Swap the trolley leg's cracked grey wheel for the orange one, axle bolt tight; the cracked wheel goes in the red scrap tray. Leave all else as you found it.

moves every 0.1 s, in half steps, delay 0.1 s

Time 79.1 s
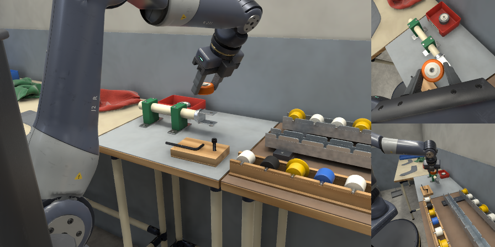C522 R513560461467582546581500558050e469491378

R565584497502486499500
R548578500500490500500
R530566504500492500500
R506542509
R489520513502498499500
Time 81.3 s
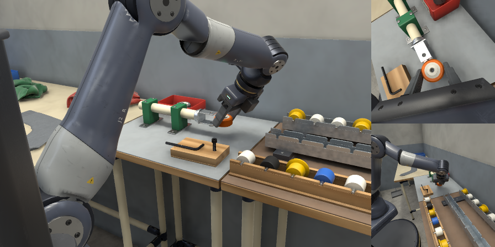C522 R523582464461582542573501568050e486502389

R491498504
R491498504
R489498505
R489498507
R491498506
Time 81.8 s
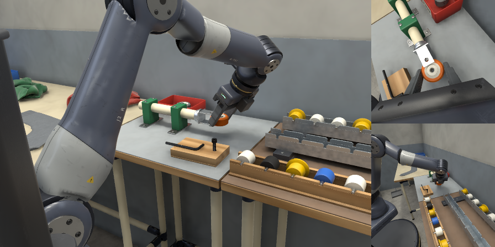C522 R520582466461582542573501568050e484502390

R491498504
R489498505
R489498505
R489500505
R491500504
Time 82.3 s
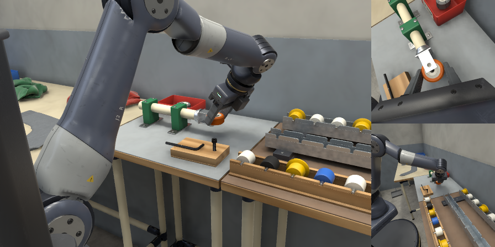C522 R517582467461582542573501568050e483501390

R491498504
R491498504
R493498504
hold
hold
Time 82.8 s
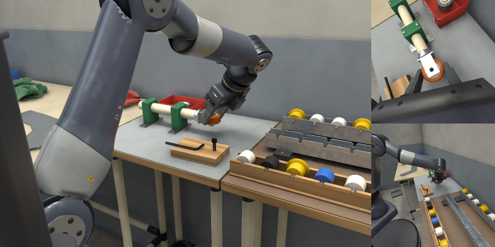C522 R515582469461582542573501568050e482501391

hold
R499500498499500498514
hold
hold
hold
hold
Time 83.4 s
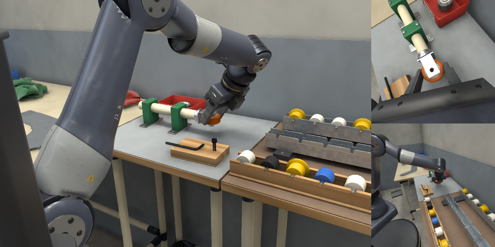C522 R515582469461582541573500568050e482501391

hold
hold
hold
R503490495
R511474487
R517462477503492495500
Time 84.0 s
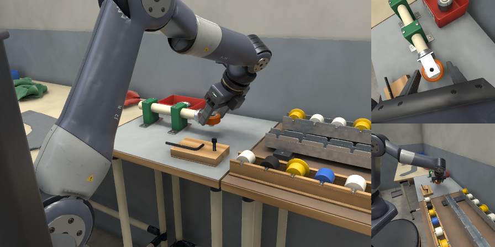C522 R516582468461582541573500568064e482501390

R515460471509478485500
R510468468514456474495
R502482468517436464500
R496492470520422458493
R494496470521416455500
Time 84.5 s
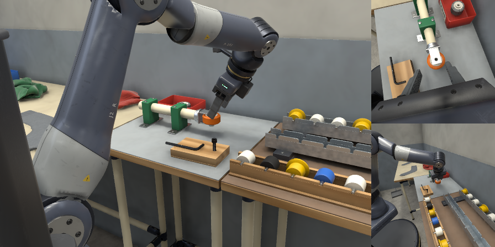C522 R519574461465585538548482586059e479498386

R494496469519412456496
R496494468515408457500
R496494468514406459496
R496494468513408462500
R496492468511406464497
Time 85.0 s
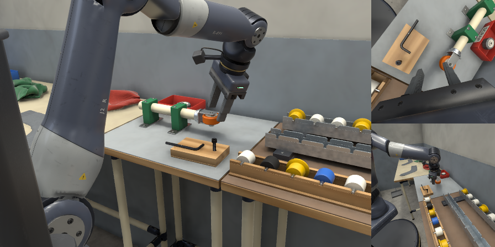C522 R518572453474593527461464585048e473494382

R494494469508404467500
R496494468504404470496
R495494466503402470500
R496494468502402475497
R494494469498402478500
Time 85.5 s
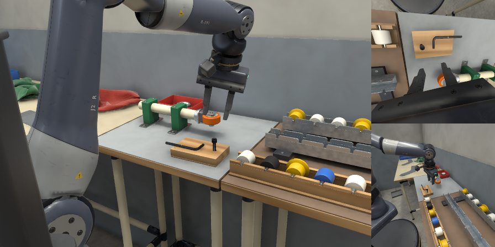C522 R516571444486598514401485508038e466490377

R496494468496402478496
R496492468495402481500
R496500470494408485497
R498516476493422487500
R497528482494444491500
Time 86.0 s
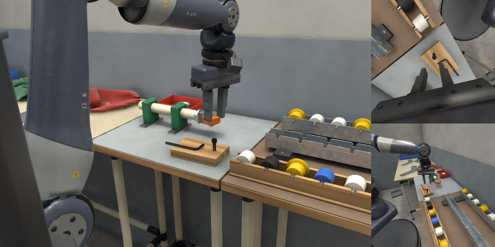C522 R515570435497600502430500428031e462489374

R497532490497474497500
R499526496500492500500
R500512500
hold
hold
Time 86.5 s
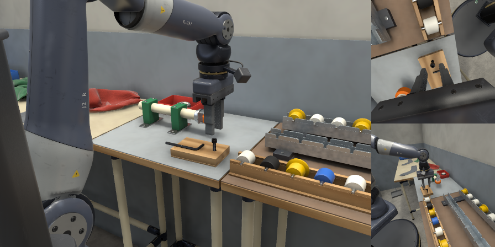C522 R515576434499600500445500416031e462489375

hold
R500514500
R500530500499500498490
R500532500
R498526499
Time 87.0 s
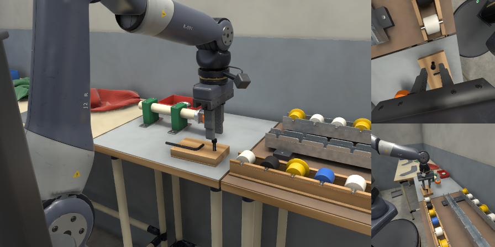C522 R515581434500600500445500417021e463489376

hold
R500504500
R500500500
R500500500500500500480
hold
hold
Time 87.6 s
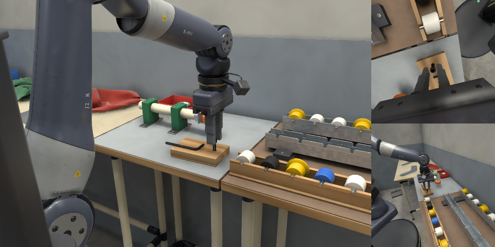C522 R515583434500600500445500417018e464490376

hold
hold
hold
R500480500
R500460500
R500448506500492500500
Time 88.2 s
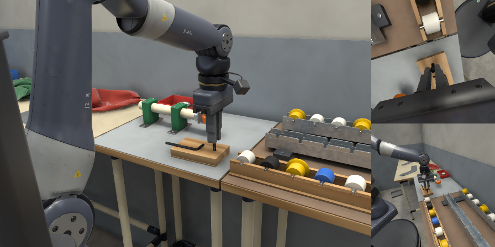C522 R515582434500600500445500417012e463489376

R501448518500480500500
R501452541500454500500
R502460562498428501500
R503462576499412502500
R503460582501406502500
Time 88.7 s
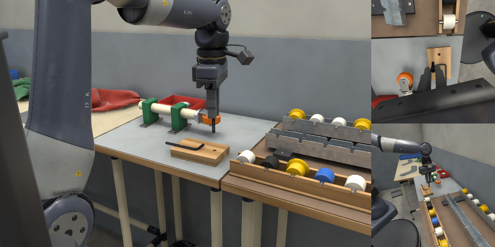C522 R515568444500600499483499401012e465491381

R504458584502404501500
R502462578501408502500
R501470568500420500500
R502482553502436499500
R500502533502460501500
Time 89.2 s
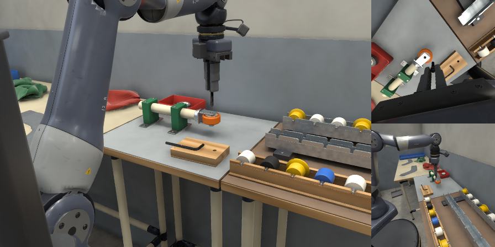C522 R516559463500600499555499417012e469497393

R500518515501480502500
R499514504
R500504500
hold
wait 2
R499500498
